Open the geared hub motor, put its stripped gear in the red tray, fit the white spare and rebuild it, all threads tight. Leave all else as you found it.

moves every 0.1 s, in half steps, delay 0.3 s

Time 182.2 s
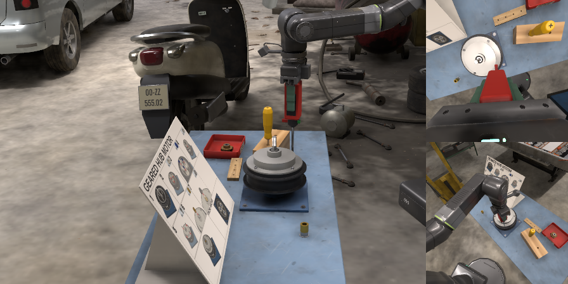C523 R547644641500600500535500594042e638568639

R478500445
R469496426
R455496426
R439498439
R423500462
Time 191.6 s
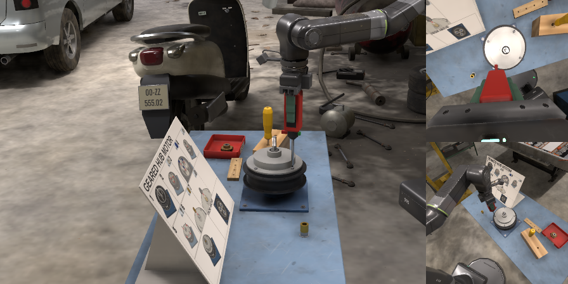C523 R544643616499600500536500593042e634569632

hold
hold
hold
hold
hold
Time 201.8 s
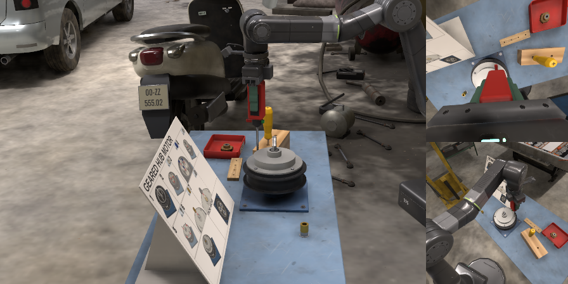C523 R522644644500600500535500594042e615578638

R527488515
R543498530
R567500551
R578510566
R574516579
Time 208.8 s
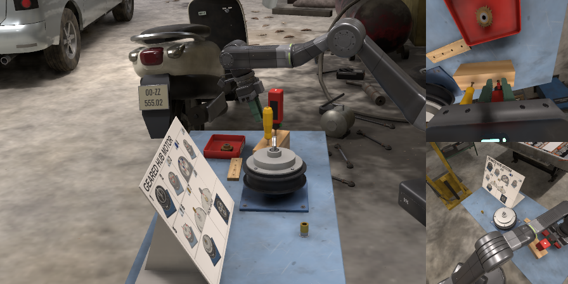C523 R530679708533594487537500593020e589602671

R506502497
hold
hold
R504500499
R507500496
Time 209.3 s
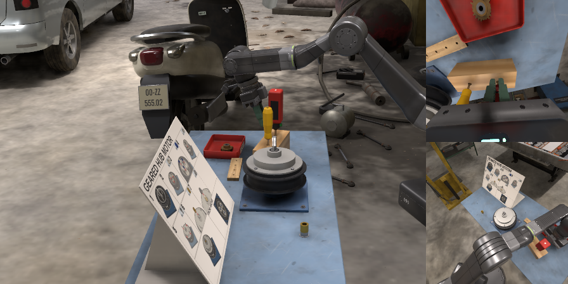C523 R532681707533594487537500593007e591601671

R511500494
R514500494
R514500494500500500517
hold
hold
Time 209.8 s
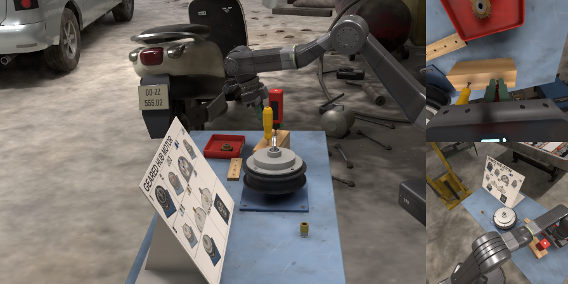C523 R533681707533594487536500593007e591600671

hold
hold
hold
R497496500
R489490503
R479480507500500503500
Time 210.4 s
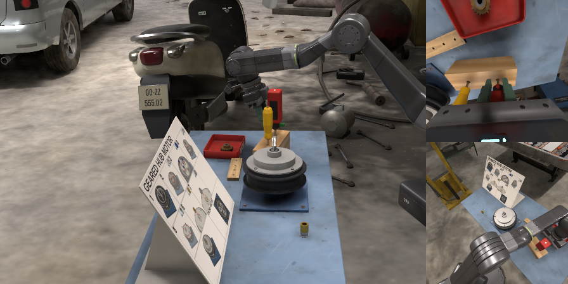C523 R534681707533594487536500593024e592599670

R473466510501500504500
R473446510504500510500
R473434505506500517500
R474436486506498517500
R477446464506498514516
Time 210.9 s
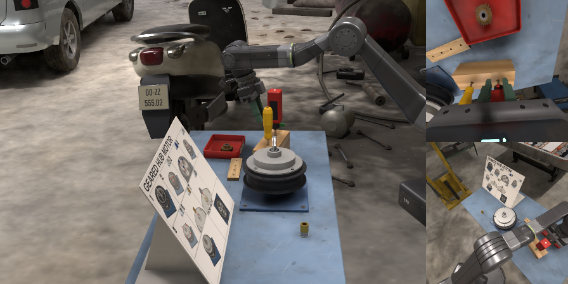C523 R529676709531594488536500593024e590601671

R478464434504498513500
R480478411503496511500
R484486398503494508500
R487488396502494507500
R491488394502496507500
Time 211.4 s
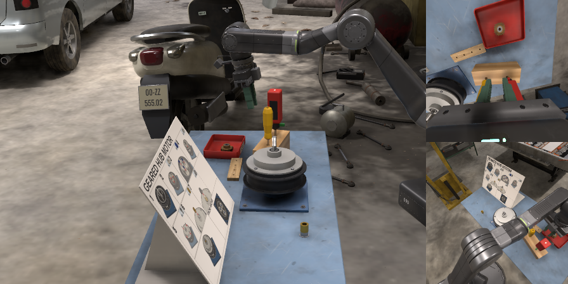C523 R522662699517598493535501594030e595595665

R494486394502496507500
R498486393502494507500
R501488392500494508500
R505488394500494508500
R509488395503494508500
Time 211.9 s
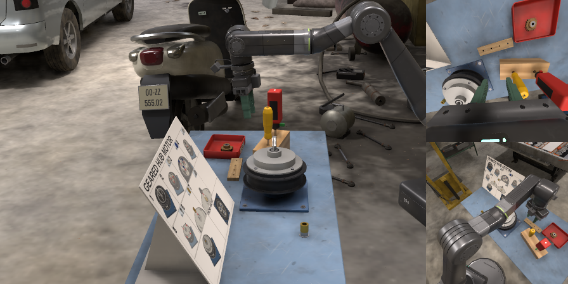C523 R518659670511599496530500595040e600588651

R514488394503494508500
R518488395502494507500
R521490398502496507500
R524494398502496507500
R528502399501494504500
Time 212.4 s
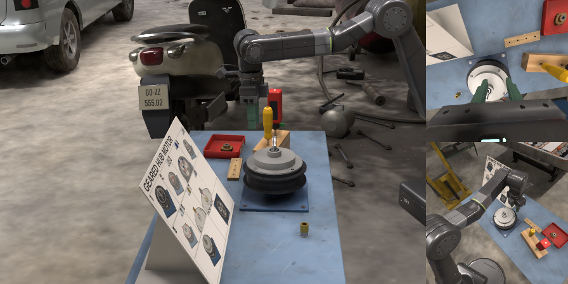C523 R520656640503600499524500597040e608582638

R532512403500494503500
R535528409499494501500
R534542413
R535554417499496499500
R538558420499494499500
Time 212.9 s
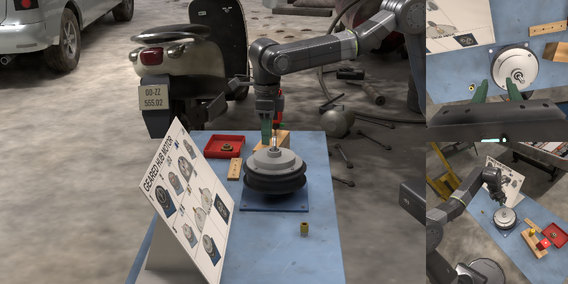C523 R528659610499600500519500598040e617578625

R540558421
R541558423500496500500
R544558426500496500500
R543558433499496501500
R533558448
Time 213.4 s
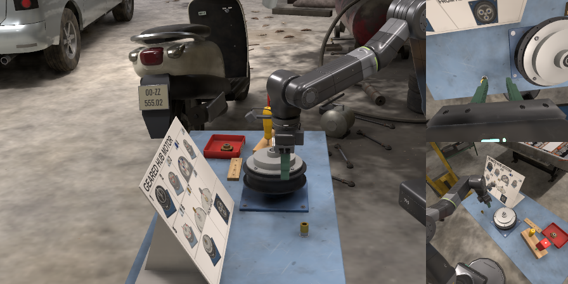C523 R538675588500600501515499599040e619580615

R522554466
R512542484499498499500
R506526497
R501510501
hold
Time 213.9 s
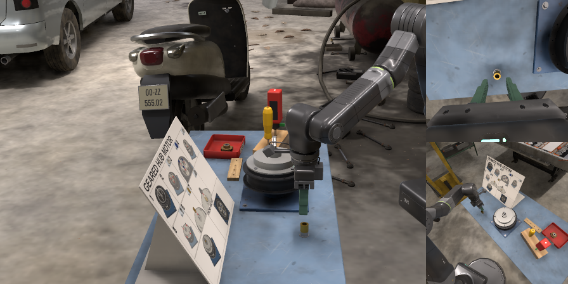C523 R546689575499600500513500599040e619582608

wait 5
R501498504
R500500506
hold
R501498501
hold
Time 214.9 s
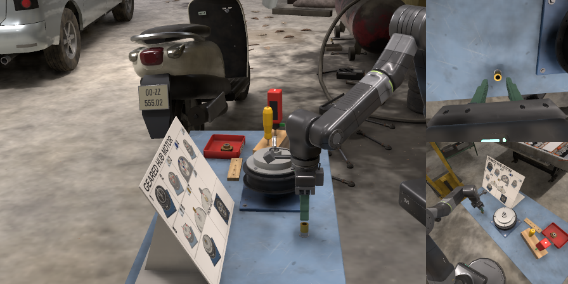C523 R546692575500600500512500599040e618583607

R501500501
R501512501
R503524503
R503536503
R501542501
R501534501
R501518501
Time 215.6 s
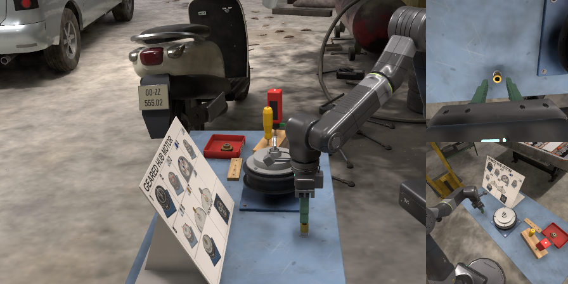C523 R546695575500600500512500599040e616584607

R501504501
hold
R501498501500500500460
hold
hold
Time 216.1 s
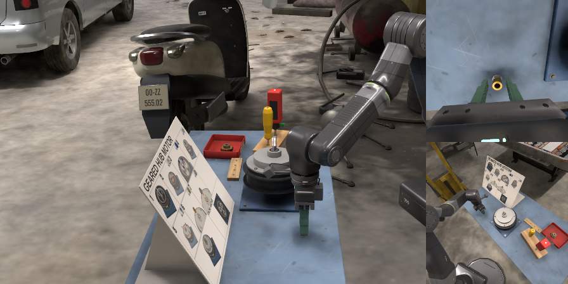C523 R546702576500600500512500599040e614587605

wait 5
R501500501
hold
hold
R501486501
R503468503
R500450511
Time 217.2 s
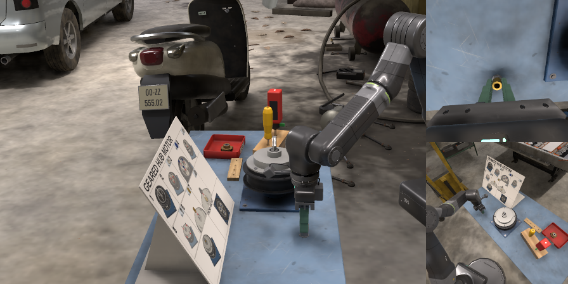C523 R546702575500600500512500599020e614587604

R496438524
R491432541
R487432557
R484434568
R484434574
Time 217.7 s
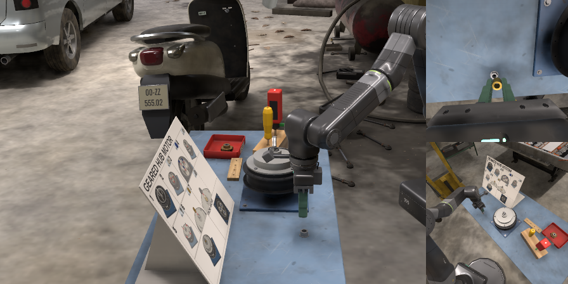C523 R545691579500600500512500599020e617583608

R484432574
R484432574
R484434574
R484434574
R483436575
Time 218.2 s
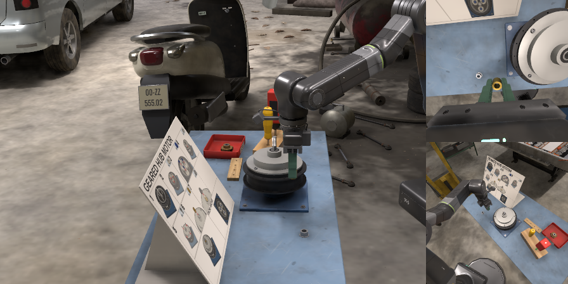C523 R541672598500600500512500599020e622577620

R484444577
R483460578
R483478575
R487500560
R492512540501500501500
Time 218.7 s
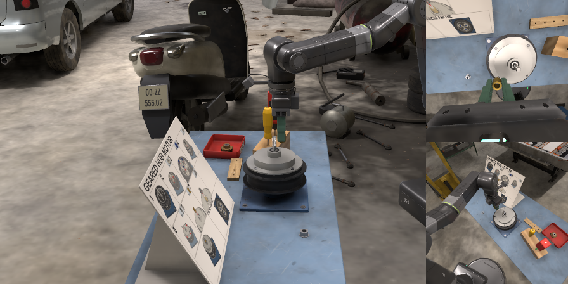C523 R535655621500600500512500599020e624573631

R499514518
R501510504
R503506500
hold
hold
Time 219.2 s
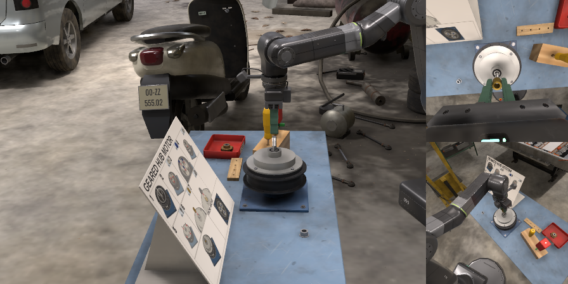C523 R533657630500600500512500599020e622574634

hold
hold
hold
R501498499
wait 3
R503500500
R501502501
R501508501
R501512501
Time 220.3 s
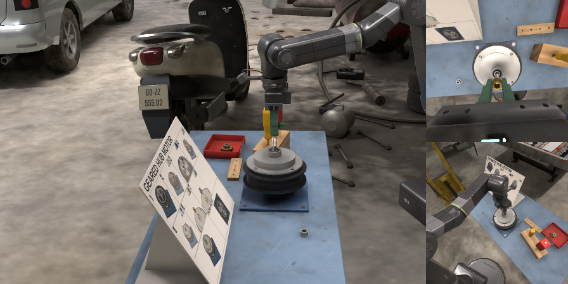C523 R533658630500600500512500599020e622574634

R501516501
R503518500
R503520500
R501522499
R500516500
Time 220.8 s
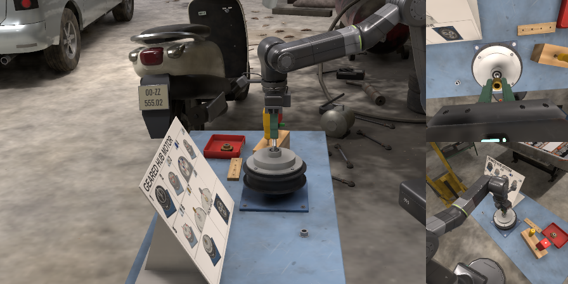C523 R533661630500600500512500599020e621575634

R499508501
R503504500
R506502497
R506502500
R503500503
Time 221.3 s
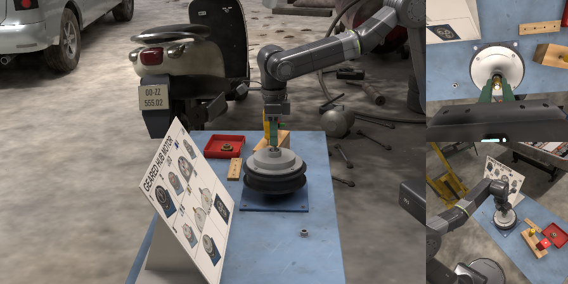C523 R532665630500600500512500599020e620575633

R503502503
R503506500
hold
hold
hold
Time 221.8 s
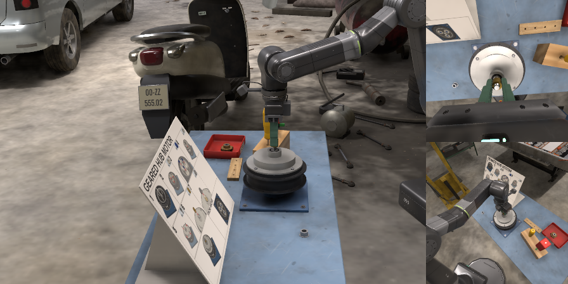C523 R532666630499600500512500599020e620575633

R503500500
R503504500
R503508500
R503508500
R503506500
R503504500
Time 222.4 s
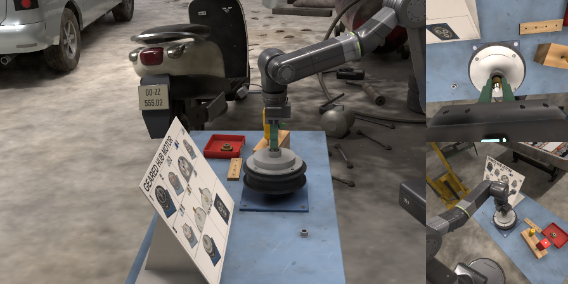C523 R533668630499600500512500599020e619576633

hold
hold
R503502500500500500520
hold
hold
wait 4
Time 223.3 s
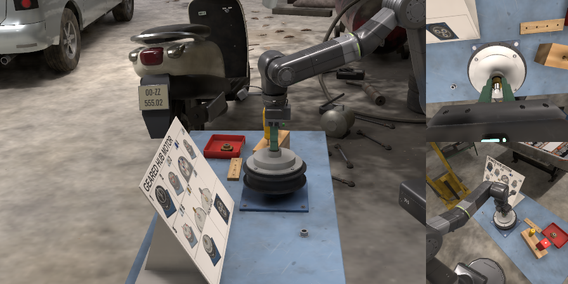C523 R533669630499600500512500599020e619576633

hold
R501474501
R501452499500498500500
R507440484500488500500
R511442466500472500496
R516464440500450500500
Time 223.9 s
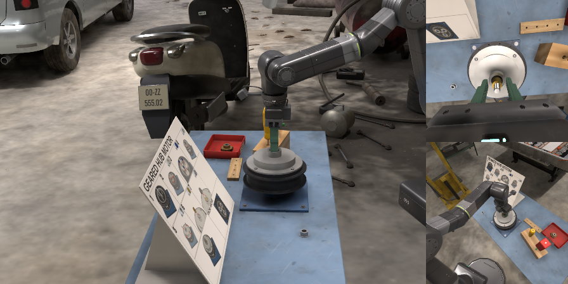C523 R533668630500600500512500599040e619576633

R521490418500430500500
R524520409500424500500
R524542412500424500500
R523558416500426500500
R523566419500428500500
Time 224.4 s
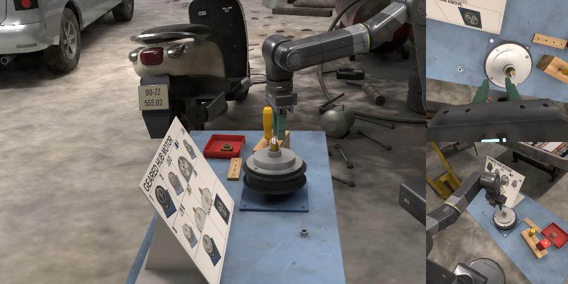C523 R536657615499600500468500595036e625574628

R523570419500430500500
R523568419499430501500
R521568420499432501500
R520568425500436500500
R517568442499448499500
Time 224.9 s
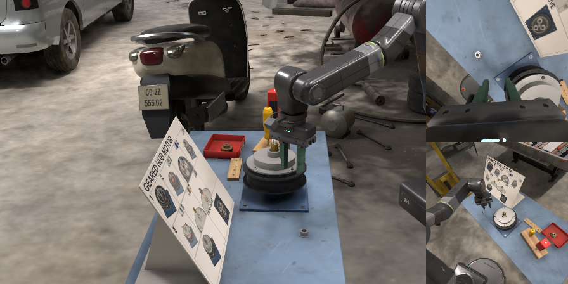C523 R541673594500600501418499558036e623577619

R512562462499464499500
R507546481499482501500
R503528494
R501512501
hold
